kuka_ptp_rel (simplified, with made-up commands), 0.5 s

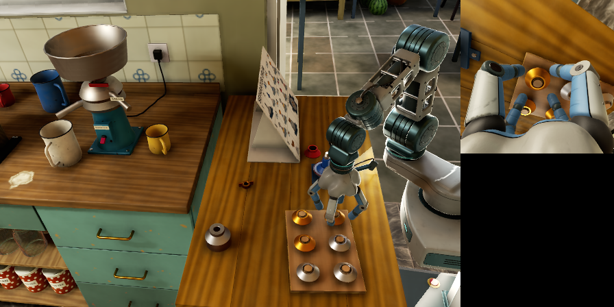R joints 42 -92 2 124 0 54 -26, 376 114 917, 0 0 -100, 25 97 0, 69, tips 0 -45 157, 45 0 157, 0 44 157, -44 0 157. Torso joints 547. Base. Camera 441 922 1769, 21 -75 -63, -97 -22 -7

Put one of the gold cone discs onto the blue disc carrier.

PTP_REL {A1 -0.05, A2 0.14, A3 2.31, A4 1.82, A5 0.00, A6 -4.13, A7 -0.10}
GRIP(58.3)
SET_thumb({thumb_x 0.0, thumb_y 6.1, thumb_z 0.2})
SET_index({index_x -6.6, index_y 0.0, index_z 0.0})
SET_middle({middle_x 0.0, middle_y -6.0, middle_z 0.2})
SET_ring({ring_x 6.3, ring_y 0.0, ring_z 0.2})
